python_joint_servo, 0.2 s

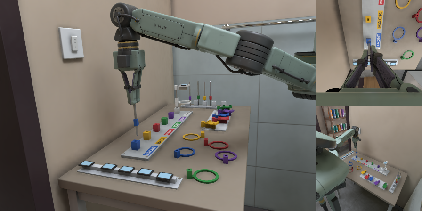R joints -62 108 79 60 79 109 86, 755 311 184, 0 0 -100, -100 -6 0, 4. Torso joints 610. Base. Camera 364 935 324, 42 -88 -22, -90 -42 -5
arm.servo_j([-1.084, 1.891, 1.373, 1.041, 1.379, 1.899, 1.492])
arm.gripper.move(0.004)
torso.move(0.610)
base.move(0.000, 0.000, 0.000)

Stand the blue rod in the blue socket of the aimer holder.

arm.servo_j([-1.083, 1.886, 1.377, 1.042, 1.385, 1.891, 1.495])
arm.gripper.move(0.000)
